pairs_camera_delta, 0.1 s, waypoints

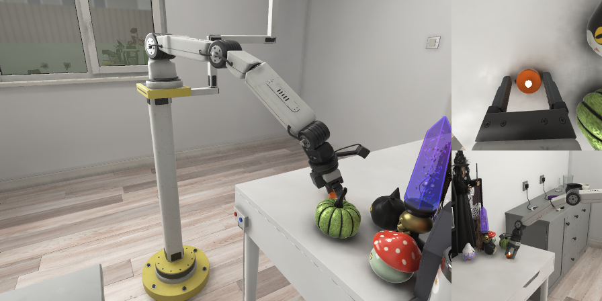R 294 119 705, 44 82 36, 13 34 -93, 51. Camera 1137, -1 -94 -35

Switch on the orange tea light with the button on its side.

position x=+0 y=+0 z=-1 rotation rx=+0.1 ry=+0.5 rz=+0.3 grip=+7
